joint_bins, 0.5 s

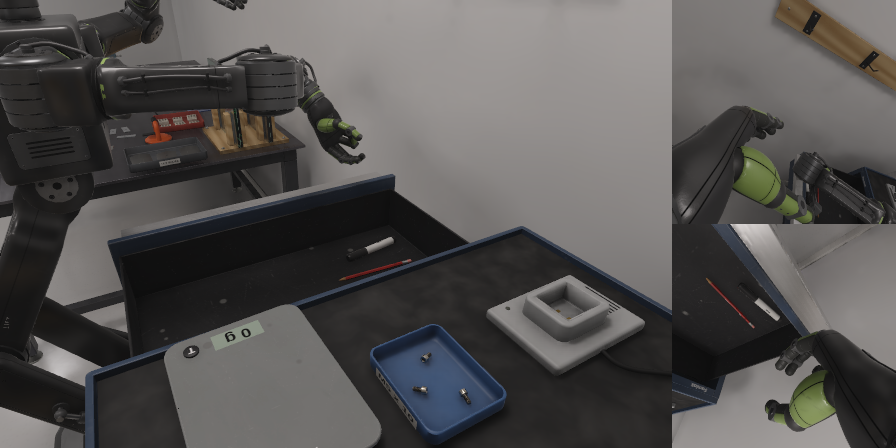R joints 89 18 -98 84 49 -106 -42, 568 -202 230, 39 -91 -13, 18 21 -96, 38, tips 15 20 124, 24 73 125, 7 74 125, -10 40 66, -21 39 60. L joints 94 51 -40 131 81 -88 126, 397 98 524, 25 -84 -48, -91 -37 17, 96, tips 15 12 123, 21 -106 124, 4 -106 125, -13 -107 122, -28 -104 102. Torso joints 455. Camera 139 -955 553, 38 77 -51, 89 -45 -1

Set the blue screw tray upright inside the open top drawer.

134 175 132 131 129 145 151 81 127 129 128 128 128 128 128 127 129 128 128 128 128 128 128 130 127 128 126 129 127 127 255 128 128 128 128 128 128 128 128 128 128 128 128 128 128 128 125
